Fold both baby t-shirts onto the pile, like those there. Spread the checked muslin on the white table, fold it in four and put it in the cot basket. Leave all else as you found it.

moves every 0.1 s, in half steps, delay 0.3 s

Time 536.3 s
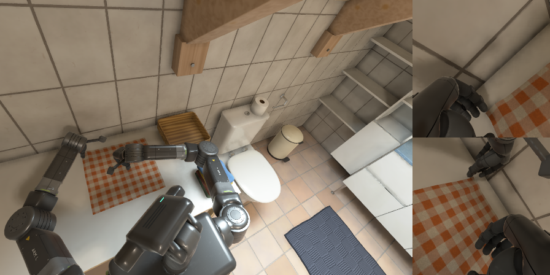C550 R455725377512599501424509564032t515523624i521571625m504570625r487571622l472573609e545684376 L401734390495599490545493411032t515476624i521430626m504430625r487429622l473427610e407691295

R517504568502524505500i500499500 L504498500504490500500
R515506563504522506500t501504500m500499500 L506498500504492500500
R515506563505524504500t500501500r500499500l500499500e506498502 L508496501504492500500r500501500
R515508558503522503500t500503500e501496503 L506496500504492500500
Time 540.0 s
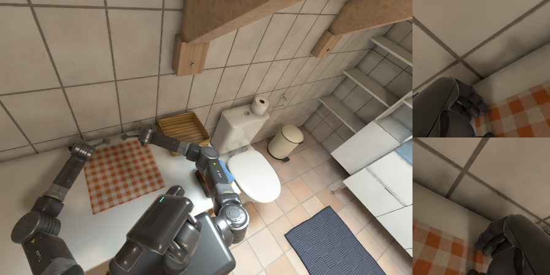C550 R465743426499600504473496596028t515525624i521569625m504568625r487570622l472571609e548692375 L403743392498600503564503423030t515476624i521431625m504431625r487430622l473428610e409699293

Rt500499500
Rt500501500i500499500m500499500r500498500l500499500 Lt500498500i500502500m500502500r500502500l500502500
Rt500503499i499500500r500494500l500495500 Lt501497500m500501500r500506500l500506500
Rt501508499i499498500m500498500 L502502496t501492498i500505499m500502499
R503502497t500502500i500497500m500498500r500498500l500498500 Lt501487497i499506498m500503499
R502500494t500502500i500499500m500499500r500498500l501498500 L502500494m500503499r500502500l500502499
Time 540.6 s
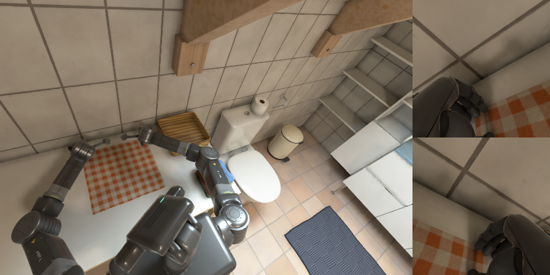C550 R465743426499600503473496596028t515525624i521568625m504568625r487569622l472571609e548692375 L403743392498600503564503423029t515475624i521431625m504432625r487431622l472429610e410699293

Rt501505499i500497500m500498500r500498500l501497500 Li500504500
R502500494t501510498i500495499m500496499r500497500 L504498495m500502500r500502500l500502500
Rl500498500 L503498497501500503500t500498500i500502500m500502500r500502500
R502498494t500507498i500496499m500497499r500498500l500498500e502494501 L504498495t500497500i500503499m500503500r500503500l500502500
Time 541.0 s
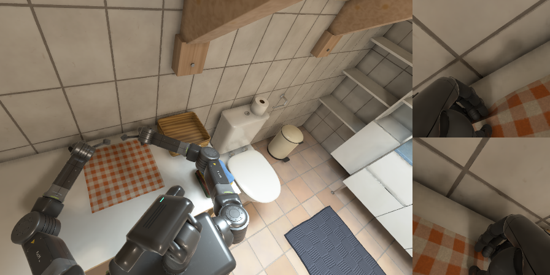C550 R465743425499600504473496596021t515531623i521566625m504566625r487564622l472566609e548692375 L403743392498600503564503423012t516463621i520437624m504434624r487437622l472435609e409699293

R502498496502500501500t500504499i500497500m500497500r500497500l500498500 Lm500503500l500502500
R502498496i500497500l500498500 L504498495502500501500t500497500i500502500r500502500l500502500
R502498494t500502500m500498500l500498500 Li500502500m500502500r500502500l500503500
Rt500503500i500497500m500498500r500498500l500497500 L503498497t500498500i500502500m500502500r500502500
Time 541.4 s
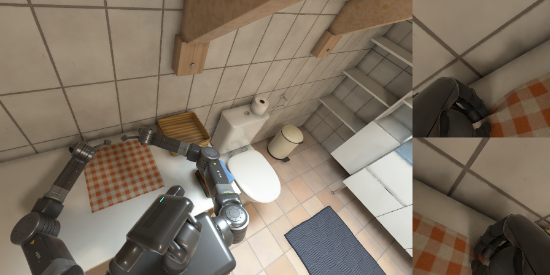C550 R465743425499600504473496596007t516540621i521561624m504562624r487561622l473563609e549692375 L404743391497600503564504423007t516461621i521440624m504437624r487439622l472437609e409699292

R502498494502500501500i500498499r500498500 L502498496502500501500t500497500i500503500m500502500r500502500l500502500
Rt500503499i500497499m500497499r500497500l500498500 L504498495t500497499m500502500r500502500l500502500
R502498494502500501500l500498500 L504498495502500501500t500497499i500503500m500502500r500502500l500502500
Ri500498500m500498500 L503498497502500501500t500496499i500504499m500503500r500503500l500503500
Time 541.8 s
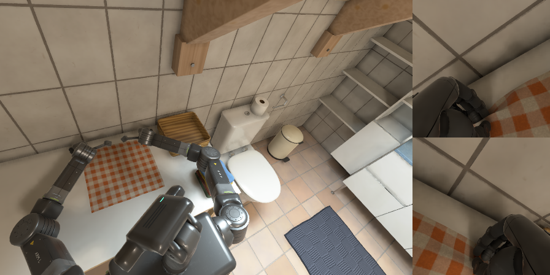C550 R466743424499600504473495596001t516543621i521558624m504559624r487559622l473560609e549692375 L404743391497600504564505423003t516459622i521442624m504440624r487442622l472440609e409699291

R502498496502500501500t500501500r500499500 L502498496501500503500
R502496496 L502498494501500503500i500504499
R502496496502500501500t500502500m500499500r500499500l500499500 Lt500495499m500502500r500501500l500501500
Ri500498500r500499500 Lt500495498m500502499r500501500l500501500
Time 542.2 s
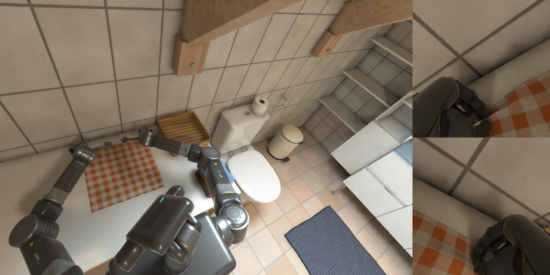C550 R466743423498600506473494596000t516545621i521557624m504557624r487556622l473558609e550692375 L405743391496600505564507423001t516458622i521443624m504442624r487444622l472443609e408700290

Rt500503500m500498500r500499500l500498500 Lt500494498i499505498m500503499r500502500l500502500
Rt500503499i500497499r500499500 Li499506498
Rt499495503i500499501m500498501r500495500l500495500
R501498498t499496503m500497501r500494500l500495500
Ri500498501m500497501r500494500l500495500
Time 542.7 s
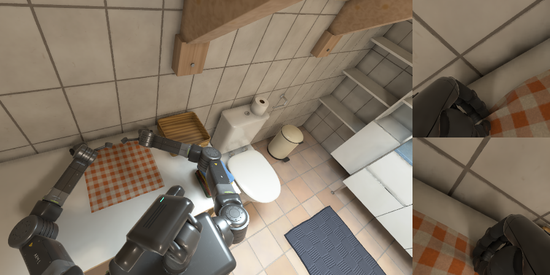C550 R466743423498600507473493596000t516545621i521556624m504556624r487555622l472557609e551692375 L405743390495600506564508423000t516458622i521443625m504443625r487446622l472444609e408700290

Rt500501501i500496500m500496500r500496500l500496500
Rt500503501i500495500m500495500
Ri500494500m500495500
Rt500504500i500494499m500496500
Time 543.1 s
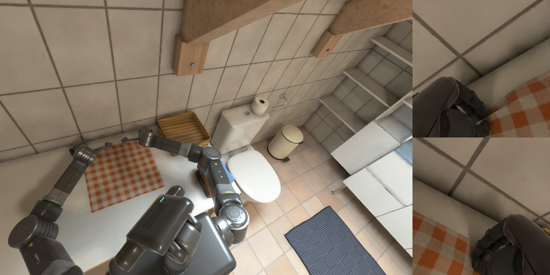C550 R466743423498600507473493596000t515543624i521556625m504553625r487549622l472551609e551692375 L405743390495600506564508423000t516458622i520443625m504443625r488447622l472445609e408700290

R503496499t500503499i500496499m500499499
R501492498t500506498i499494498m500496499
R500488500t500504499i499496499m500499499r500502500l500502500
R500486500t500503499m500500499l500503500
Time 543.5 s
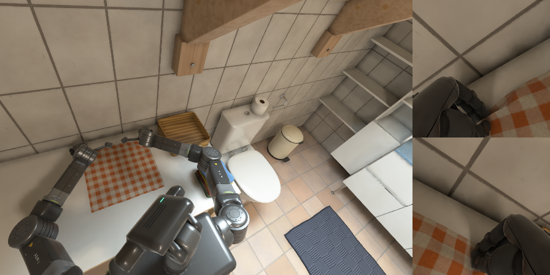C550 R466743423498600507473493596000t515543625i522553626m504549626r487547622l472549609e551692375 L405743390495600506564508423000t516458622i520443625m504443625r488447622l472445609e408700290

R500490500499500497500t500495499i500503499m500507499r500508500l500508500
R500494500498500495500t500500499i500498499m500501499r500502500l500502500
R499494502498500495500t500496499i500503499m500505500r500506500l500506500
R499494502498500495500t500498500i500502500r500503500l501503500
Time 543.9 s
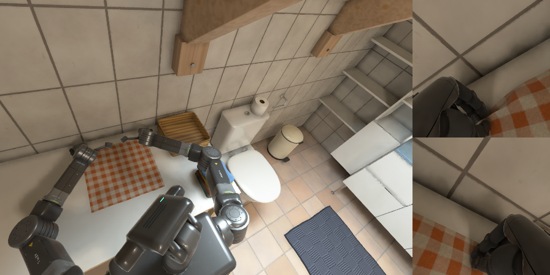C550 R466741423498600506473493596000t515543626i521553626m504549626r487548622l472550609e551691375 L405743390495600506564508423000t516458622i520443625m504443625r488447622l472446609e408700290

R499494502498500495500t500493500i500508500m500508500r500508499l500507500
R499496502498502495500t500498500i500502500m500502500r500502500l500502500
R501496503498502495500t500494500i500506500m500506500r500506500l500506500
R501498503498500495500t500490500i500509500m500510500r500510500l500508500
